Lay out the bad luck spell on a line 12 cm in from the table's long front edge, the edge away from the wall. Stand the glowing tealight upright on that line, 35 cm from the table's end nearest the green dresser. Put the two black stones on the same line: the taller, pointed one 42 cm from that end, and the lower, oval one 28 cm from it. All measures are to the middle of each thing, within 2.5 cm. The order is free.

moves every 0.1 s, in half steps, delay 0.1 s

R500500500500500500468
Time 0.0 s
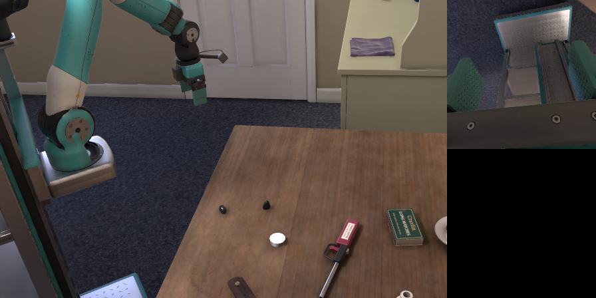C533 R460674591500600500541500409094e416571553

R505504488
R514508472
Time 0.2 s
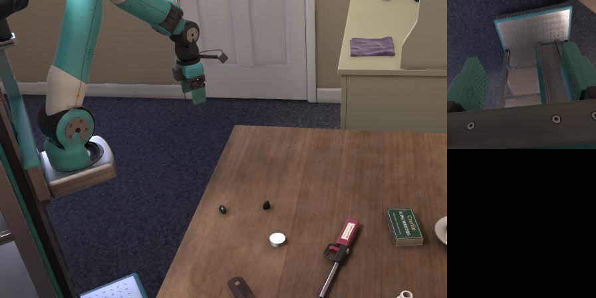C533 R460674591500600500541500409068e416571553

R527516446
R536522422
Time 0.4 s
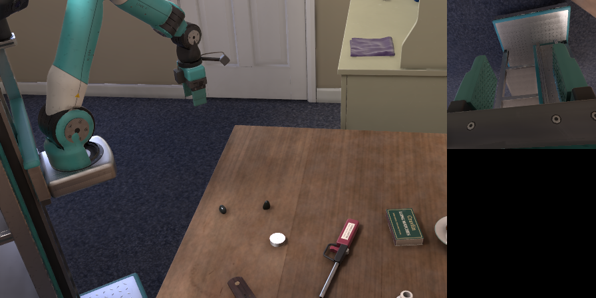C533 R462675587500600500541500409062e417571552

R542528405
R547530400
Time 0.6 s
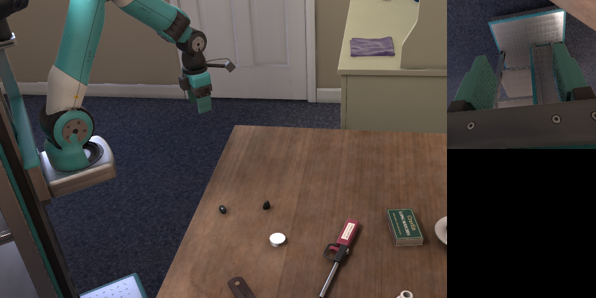C533 R466678579500600500541500409062e419571549

R547530400
R547530400
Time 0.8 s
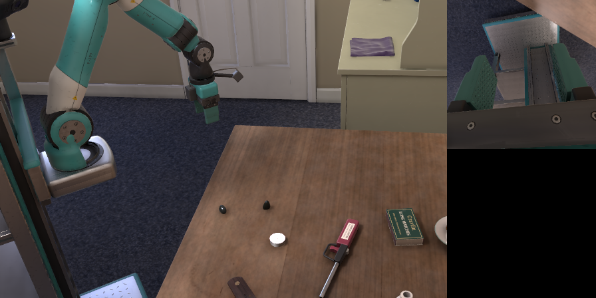C533 R470681568500600500541500409062e423572546

R547530400
R547530400
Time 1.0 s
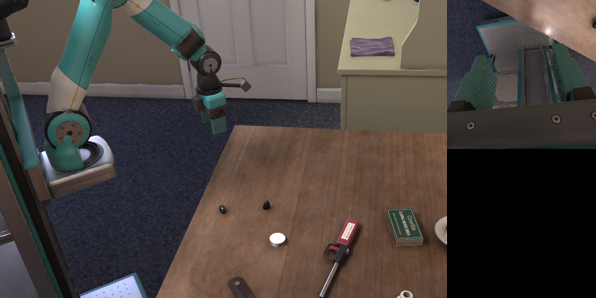C533 R475684558500600500541500409062e427573542

R546528403
R548528402
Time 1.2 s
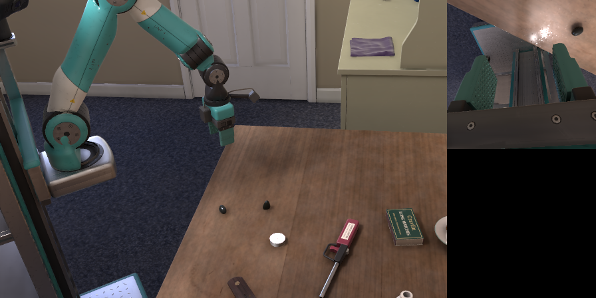C533 R481688546500600500541500409062e434576536

R548530399
R546530403
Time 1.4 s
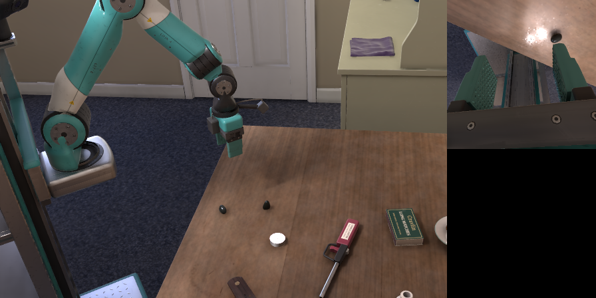C533 R485690538500600500541500409062e436577533

R547530400
R547530400
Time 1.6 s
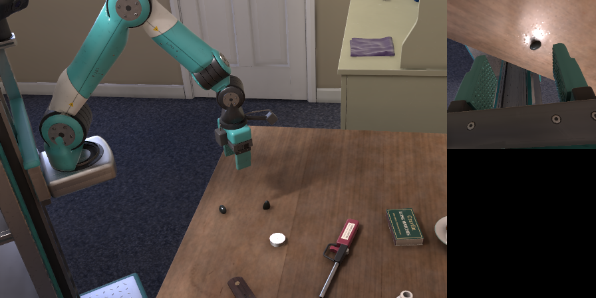C533 R491694525500600500541500409062e443582525

R545530401
R547530400
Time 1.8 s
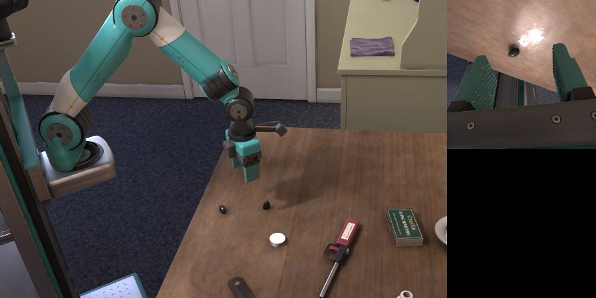C533 R494696517500600500541500409062e445584523

R546530403
R548532402
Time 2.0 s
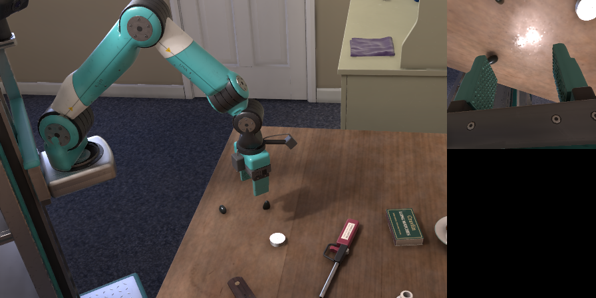C533 R499699507500600500541500409062e449588517

R543544409
R536560422
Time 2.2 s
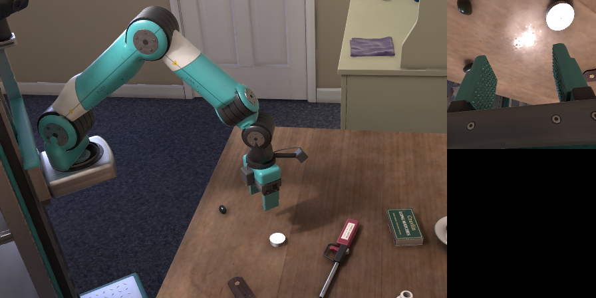C533 R504703497500600500541500409062e452593511

R526568444
R514562469
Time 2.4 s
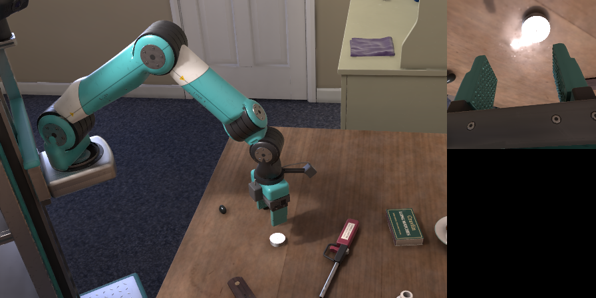C533 R507709489500600500541500409062e456600506

R506540490
R502518499
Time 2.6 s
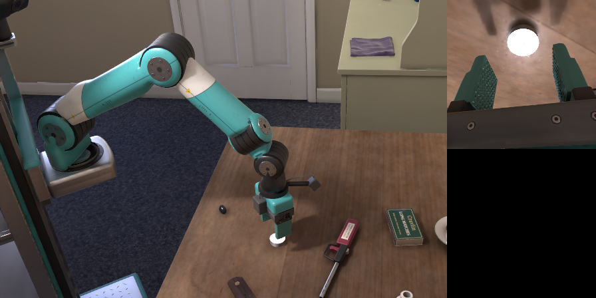C533 R509716487500600500541500409062e460607502

hold
hold
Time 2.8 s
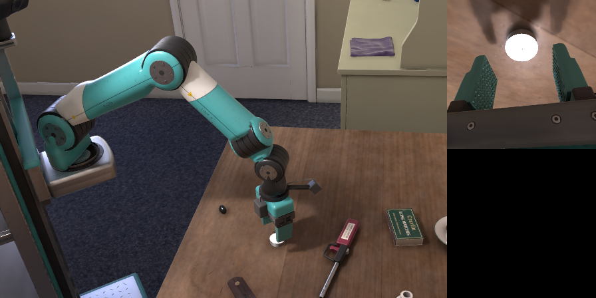C533 R509717487500600500541500409062e460607502

hold
R500502500
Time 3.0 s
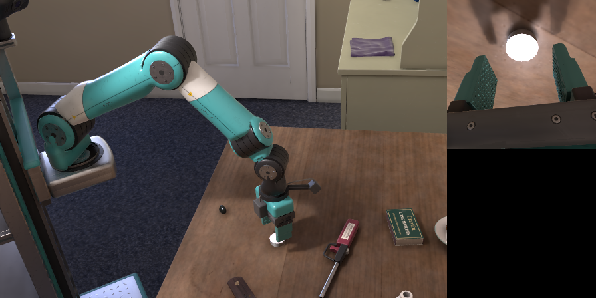C533 R509716487500600500541500409062e460607502

R500516500
R501530502
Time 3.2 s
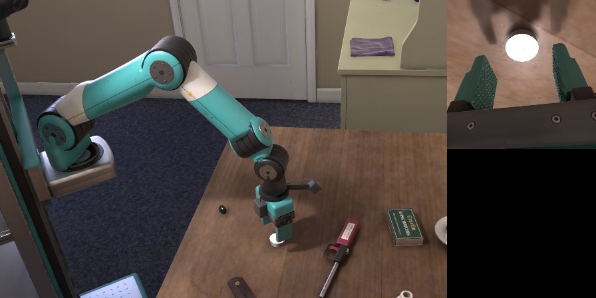C533 R509717487500600500541500409062e460608502

R501536502
R502532499
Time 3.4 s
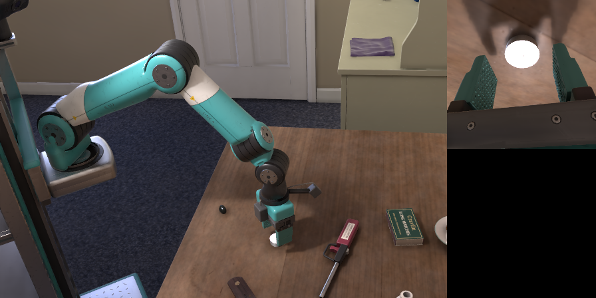C533 R509720487500600500541500409062e461610502

R502526499
R500520500
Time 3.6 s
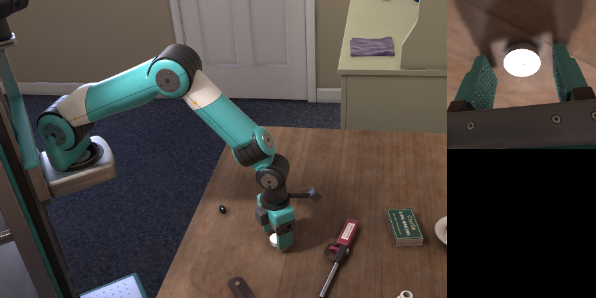C533 R509724487500600500541500409062e462612502

hold
R500504500
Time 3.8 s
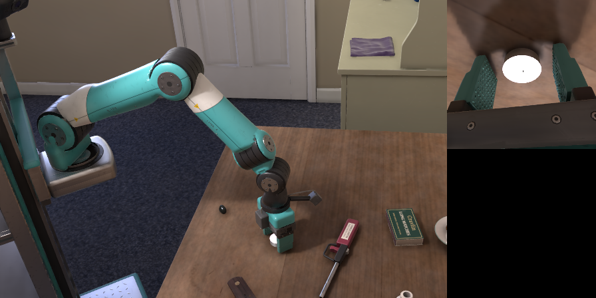C533 R509725487500600500541500409062e463614502

hold
hold
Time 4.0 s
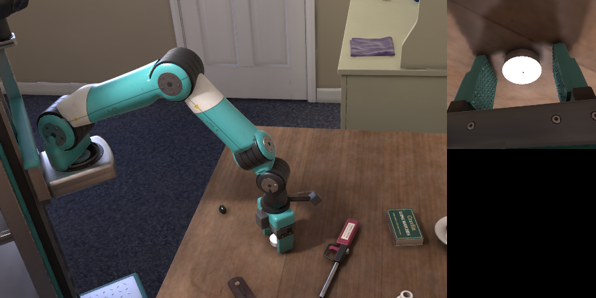C533 R509726487500600500541500409062e463614502

R498498501500500500473
hold
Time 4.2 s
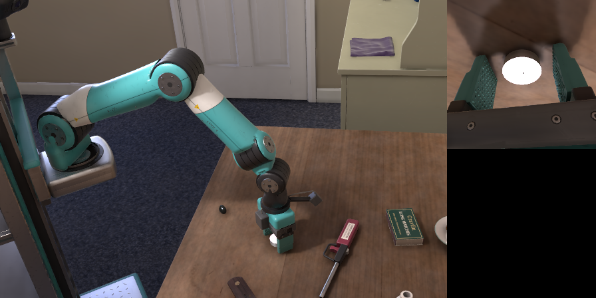C533 R509726487500600500541500409051e463614502

R500500500
hold
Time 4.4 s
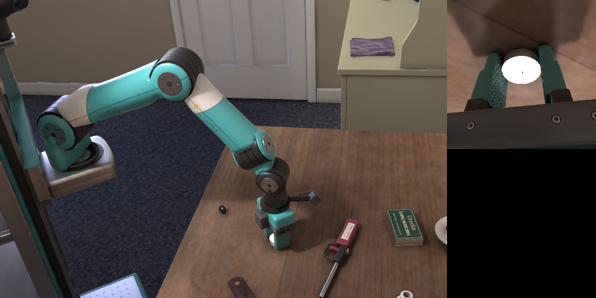C533 R509726487500600500541500409037e463614502

R500498500
R500484500
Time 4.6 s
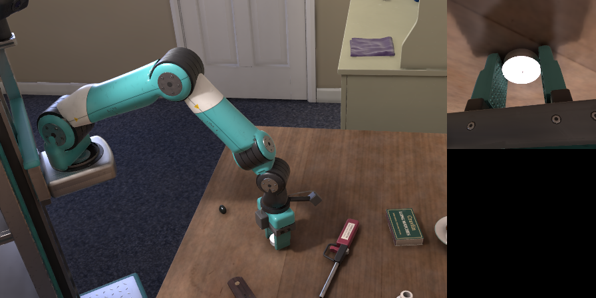C533 R509726487500600500541500409037e463614502

R500466500
R498454505
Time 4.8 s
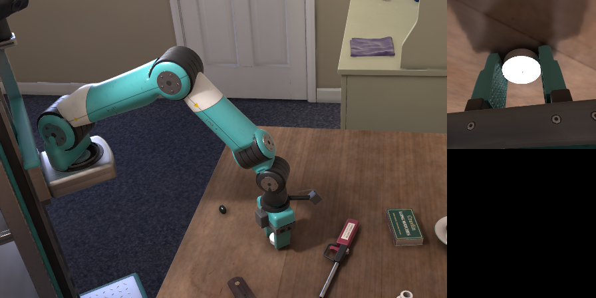C533 R509722487500600500541500409037e462612502

R497454511
R498468508
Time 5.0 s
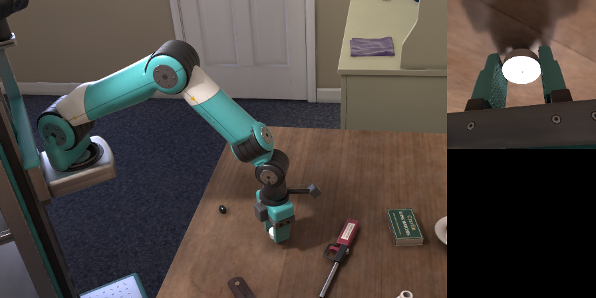C533 R509719488500600500541500409037e461610502

hold
hold
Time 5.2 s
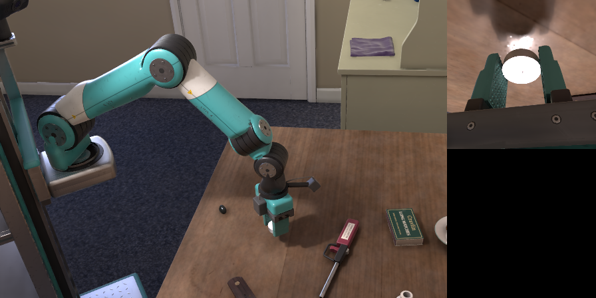C533 R509716488500600500541500409037e460607503

hold
R495496519
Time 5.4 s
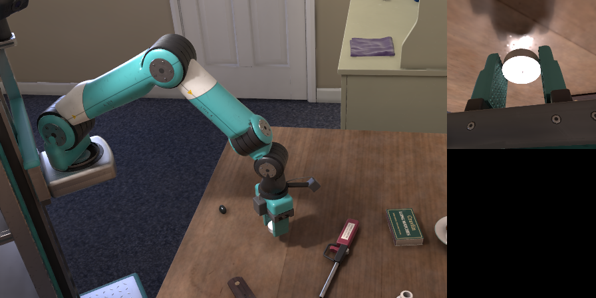C533 R508716488500600500541500409037e460607503

R488492539
R479486569
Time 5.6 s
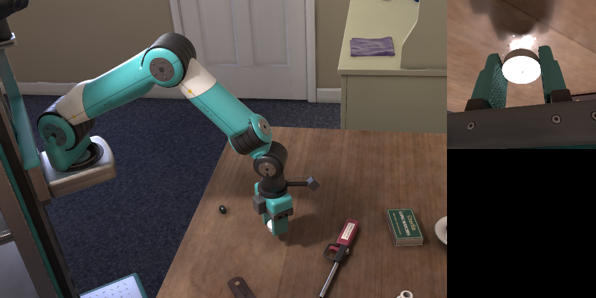C533 R507715492500600500541500409037e460605505

R474484588
R468486601
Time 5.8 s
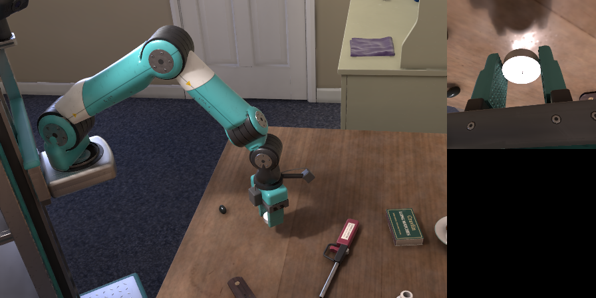C533 R505714500500600500541500409037e459602510

R466492607
R467496604
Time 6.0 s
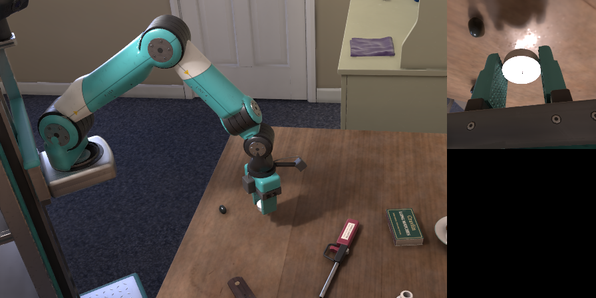C533 R502713509500600500541500409037e458600514

R469498603
R469500603
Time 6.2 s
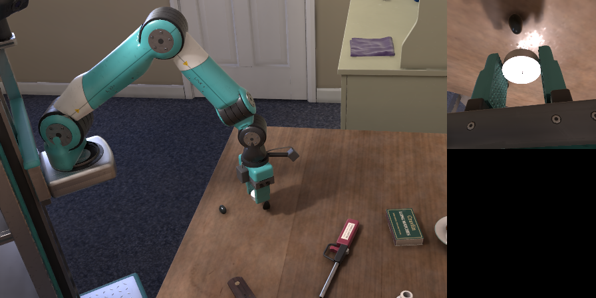C533 R499713519500600500540500409037e457597520

R470506602
R473526586
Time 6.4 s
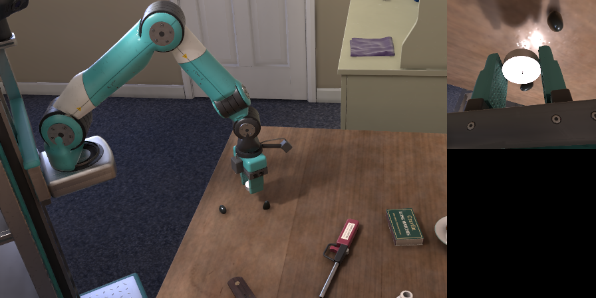C533 R496713530500600500541500409037e456596527

R480548566
R488556536
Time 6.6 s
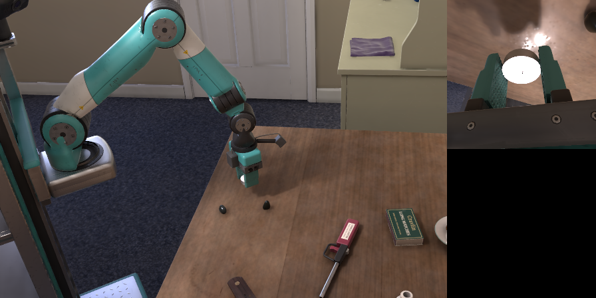C533 R493716538500600500540500409037e456596533

R494548515
R498534501
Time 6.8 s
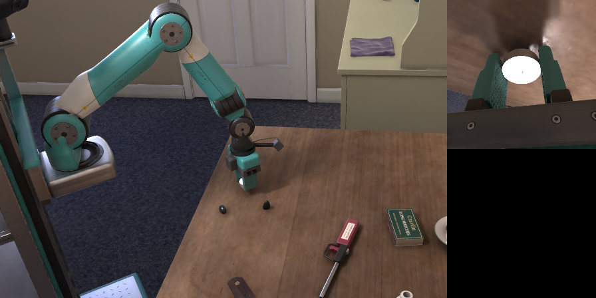C533 R492722541500600500540500409037e459600537

R500522500
R502512499
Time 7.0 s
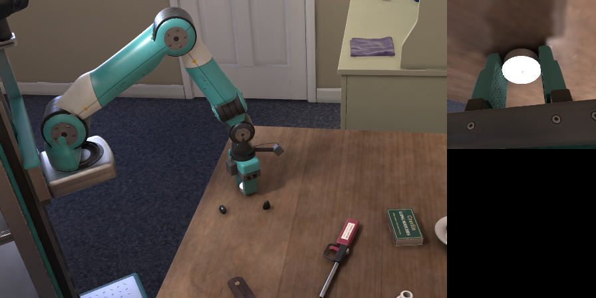C533 R492725542500600500541500409037e460603537

hold
hold
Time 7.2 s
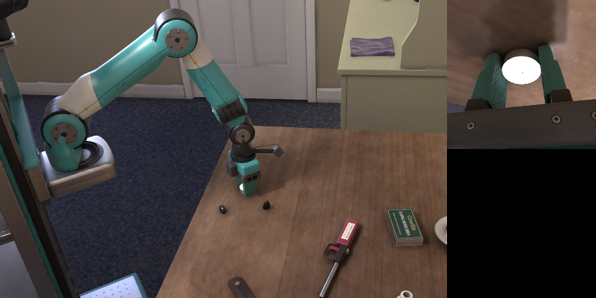C533 R492726542500600500541500409037e461604537

R500502500500500500518
hold
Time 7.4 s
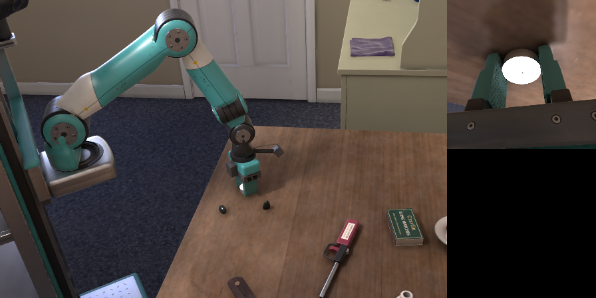C533 R492726542500600500541500409043e461604537

hold
hold
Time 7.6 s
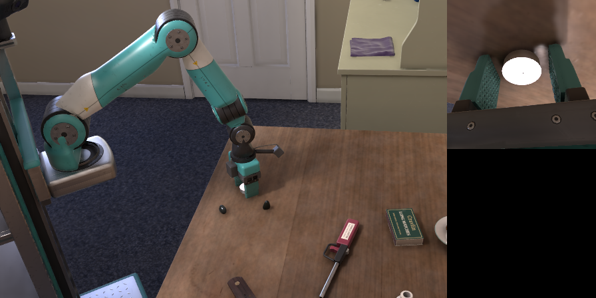C533 R492726542500600500541500409055e461604537

R500498500
R500488500
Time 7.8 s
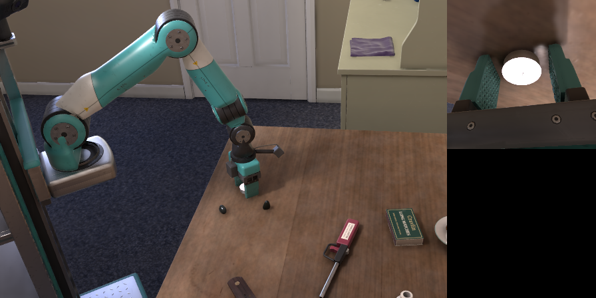C533 R492726542500600500541500409055e461604537

R501472497
R503448494
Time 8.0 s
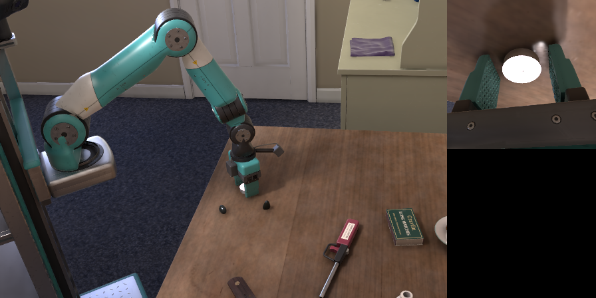C533 R492724542500600500541500409055e460603537

R509434483
R525446456
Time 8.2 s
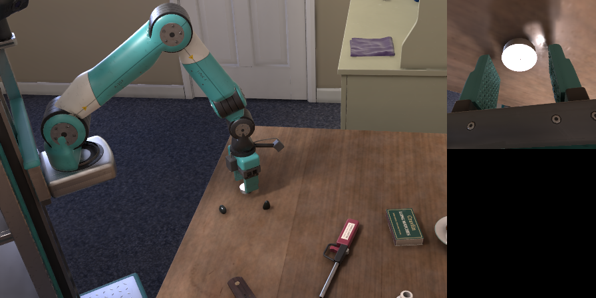C533 R493719541500600500541500409055e459600536

R540470429
R548494415
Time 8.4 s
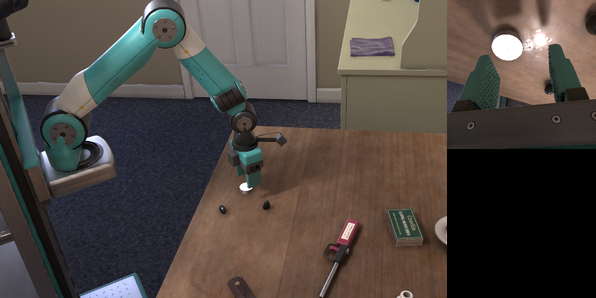C533 R497713533500600500541500409055e456597531

R546506419
R536520438
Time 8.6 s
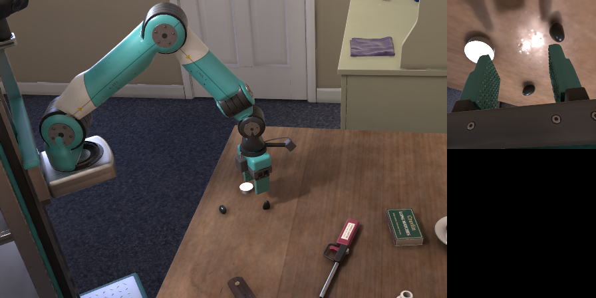C533 R501713527500600500541500409055e457597528

R523522459
R511516482
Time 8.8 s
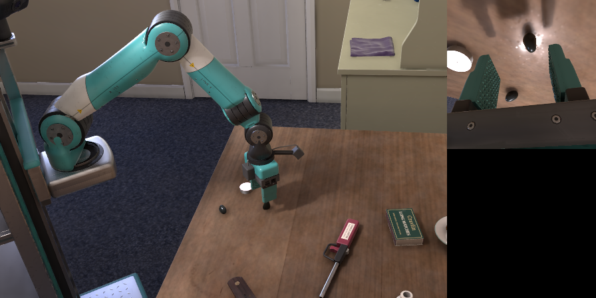C533 R504716521500600500541500409055e459600523

R503506494
hold
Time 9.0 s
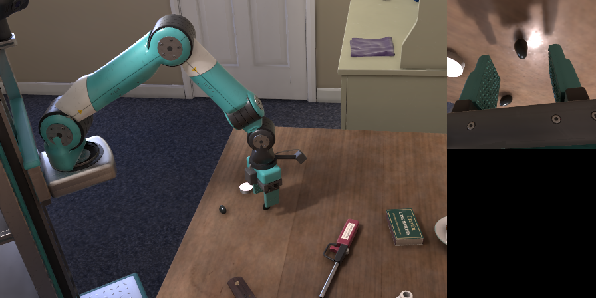C533 R505717519500600500541500409055e461602522

R500500500
R500502500500500500488
